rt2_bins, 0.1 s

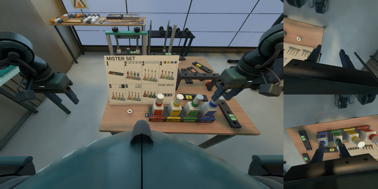R 343 -310 251, 1 0 -100, -7 100 0, 44. L 339 300 234, 1 0 -100, 1 100 0, 60. Base. Head 0 50. Camera 106 0 551, 64 0 -77, 0 -100 0

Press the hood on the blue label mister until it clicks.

0 127 129 124 129 128 126 154 128 128 128 128 128 128 115 128 128 128 128 128
